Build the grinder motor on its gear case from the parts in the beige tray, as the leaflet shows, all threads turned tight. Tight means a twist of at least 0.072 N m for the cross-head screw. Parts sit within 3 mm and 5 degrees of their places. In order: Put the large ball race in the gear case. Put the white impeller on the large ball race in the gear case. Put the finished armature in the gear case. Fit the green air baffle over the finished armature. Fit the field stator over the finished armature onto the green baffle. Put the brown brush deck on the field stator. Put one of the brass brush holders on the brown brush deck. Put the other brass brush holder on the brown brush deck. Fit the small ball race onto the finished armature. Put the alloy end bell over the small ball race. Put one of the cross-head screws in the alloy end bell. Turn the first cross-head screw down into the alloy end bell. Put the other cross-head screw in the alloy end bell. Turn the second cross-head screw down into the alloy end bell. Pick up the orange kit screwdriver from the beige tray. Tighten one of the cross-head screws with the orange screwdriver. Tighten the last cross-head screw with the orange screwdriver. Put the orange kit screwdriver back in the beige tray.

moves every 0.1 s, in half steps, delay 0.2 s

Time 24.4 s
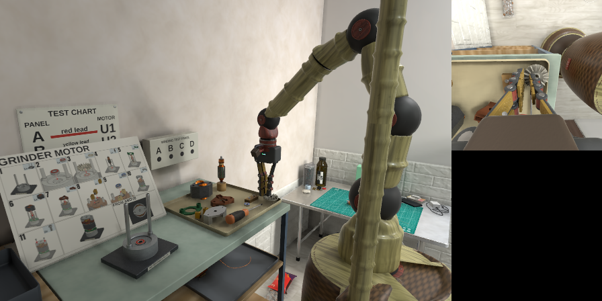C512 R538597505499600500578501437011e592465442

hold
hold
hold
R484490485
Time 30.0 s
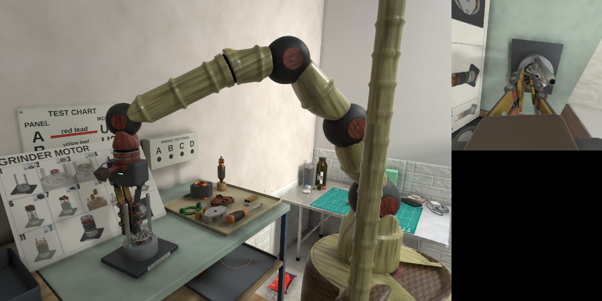C512 R437587419499600499592500461011e537484426

R502506499
R502506499
R503506501
R503506501
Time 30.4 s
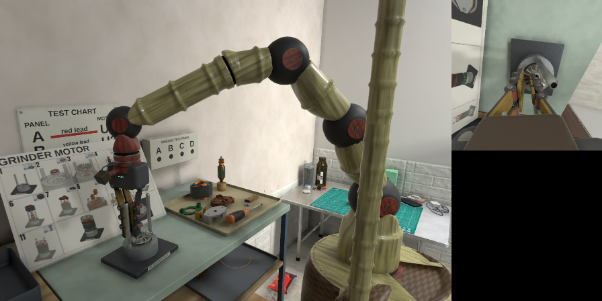C512 R438589419499600500592500461011e536484426

R503506501
R502504499
R502496499
hold
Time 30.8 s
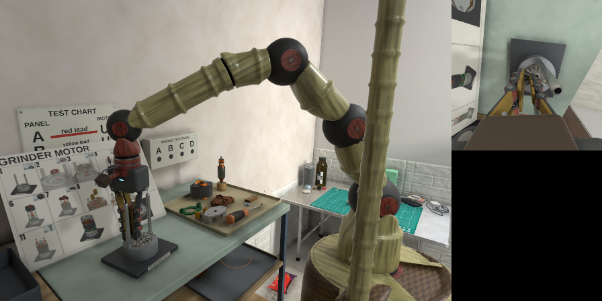C512 R438591419499600499592500461011e536485426

hold
hold
hold
hold
R503496501500500500510
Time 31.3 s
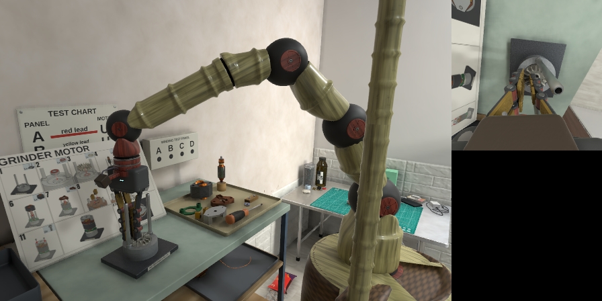C512 R438591419499600499592500462011e536485426

hold
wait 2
R504496498
hold
hold
